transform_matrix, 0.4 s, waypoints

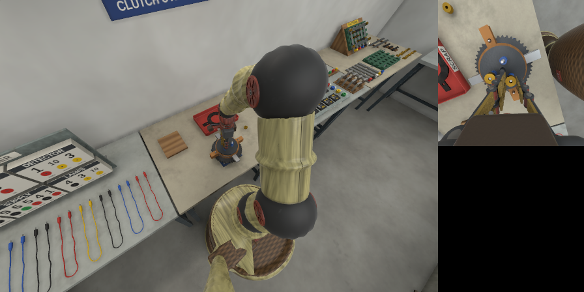R 403 -139 148, 0 0 -100, -94 35 1, 25. Camera 32 152 880, 44 -30 -85, -55 -83 0
matrix: -0.349 -0.937 -0.004 0.403 -0.937 0.349 0.004 -0.139 -0.002 0.006 -1.000 0.148; gripper: 0.025

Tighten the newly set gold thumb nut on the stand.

matrix: -0.949 -0.316 -0.004 0.404 -0.316 0.949 0.005 -0.140 0.002 0.006 -1.000 0.148; gripper: 0.015
